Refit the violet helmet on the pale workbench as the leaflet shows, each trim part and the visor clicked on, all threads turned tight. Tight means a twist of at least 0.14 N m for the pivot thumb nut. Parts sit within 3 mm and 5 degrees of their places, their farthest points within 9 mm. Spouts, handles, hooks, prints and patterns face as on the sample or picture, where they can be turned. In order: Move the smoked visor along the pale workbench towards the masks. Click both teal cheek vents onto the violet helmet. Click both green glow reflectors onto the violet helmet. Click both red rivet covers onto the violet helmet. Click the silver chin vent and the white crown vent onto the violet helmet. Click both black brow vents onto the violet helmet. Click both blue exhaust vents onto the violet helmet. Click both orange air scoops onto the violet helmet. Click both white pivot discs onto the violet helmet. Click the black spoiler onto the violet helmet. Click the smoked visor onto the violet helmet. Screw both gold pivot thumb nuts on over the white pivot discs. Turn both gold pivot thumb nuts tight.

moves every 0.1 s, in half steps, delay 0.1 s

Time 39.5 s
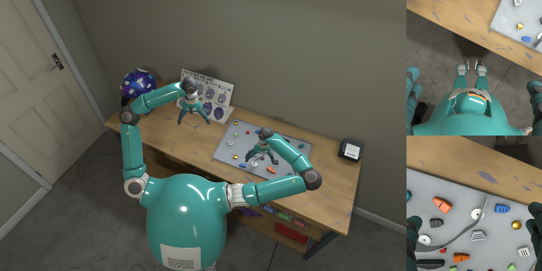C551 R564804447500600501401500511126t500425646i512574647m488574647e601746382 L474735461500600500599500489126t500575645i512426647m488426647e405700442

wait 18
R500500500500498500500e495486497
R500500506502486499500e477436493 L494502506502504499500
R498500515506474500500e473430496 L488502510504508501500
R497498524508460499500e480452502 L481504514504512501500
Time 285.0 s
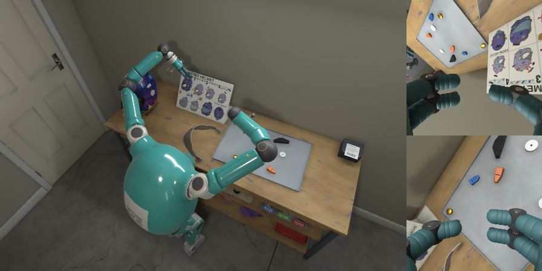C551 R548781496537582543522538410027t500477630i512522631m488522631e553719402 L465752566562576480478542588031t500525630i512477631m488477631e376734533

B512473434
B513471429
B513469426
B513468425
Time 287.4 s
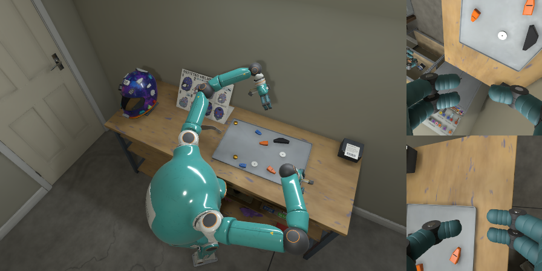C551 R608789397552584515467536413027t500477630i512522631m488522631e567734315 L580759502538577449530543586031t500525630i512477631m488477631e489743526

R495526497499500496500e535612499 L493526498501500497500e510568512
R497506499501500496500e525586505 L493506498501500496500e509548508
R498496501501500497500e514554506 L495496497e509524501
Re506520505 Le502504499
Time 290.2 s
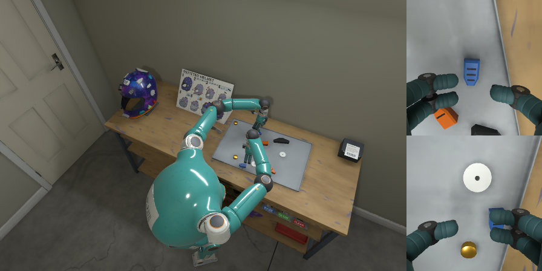C551 R554838470500600500471500404034t500474630i512524631m488525631e558781396 L580838531500600500572500569034t500526630i512475631m488475631e505778526

hold
R475508472494500502500
R452516446486500502500
R448524441484500503500
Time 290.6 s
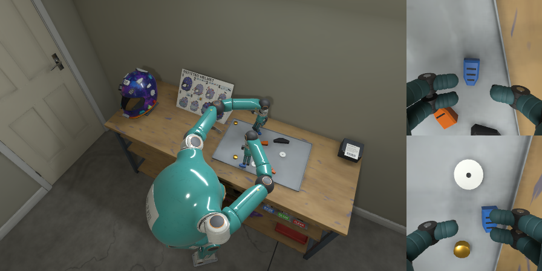C551 R551839466499600497471497404034t500474630i512524631m488525631e559782395 L580838531500600500572500569034t500526630i512475631m488475631e505778526

R458528453488500502500
R472528471492500502500
R488522487
R494516495
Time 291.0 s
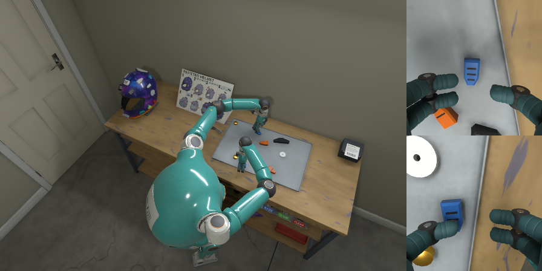C551 R543844458498599490471490405034t500474630i512524631m488525631e561786391 L580838531500600500572500569034t500526630i512475631m488475631e505778526

R499510498
R500506500
R503504501
R506504505
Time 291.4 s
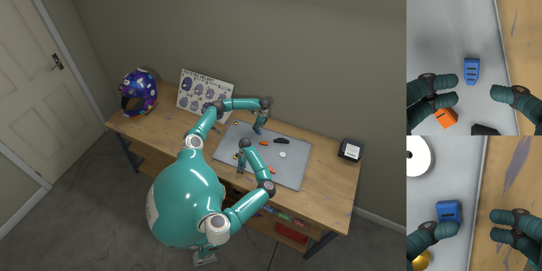C551 R542847457498599490471489405034t500474629i512524631m488525631e561787391 L580838531501600500572500569034t500526630i512475631m488475631e505778526

R511504509
R517502514
R521502519
R524502522
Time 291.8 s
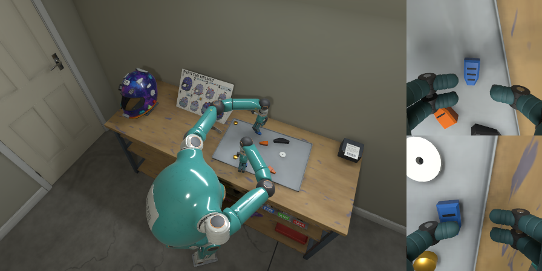C551 R545847459498599489471489405033t500475629i512524631m488525631e560787392 L580838531500600500572500569034t500526630i512475631m488475631e505778526

R523502520
R519502515t500498502
R514502512
R509494510t500497502
